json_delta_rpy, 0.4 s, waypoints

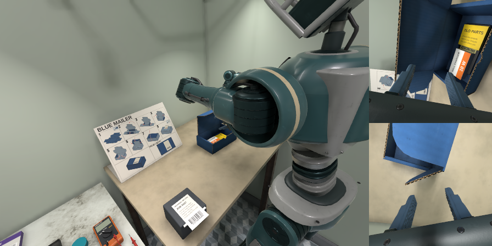R 598 -171 173, 0 16 -99, 79 61 10, 54. L 457 -6 175, 83 13 -55, -54 -6 -84, 57. Base. Camera -188 521 615, 80 -39 -46, -48 -87 -10

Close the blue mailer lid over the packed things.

{"right": {"position": {"x": 0.1, "y": 0.1, "z": 0.2}}, "left": {"position": {"x": -1.4, "y": 29.9, "z": 41.5}, "rotation": {"roll": -2.9, "pitch": 27.8, "yaw": -5.7}, "grip": 0.49}}
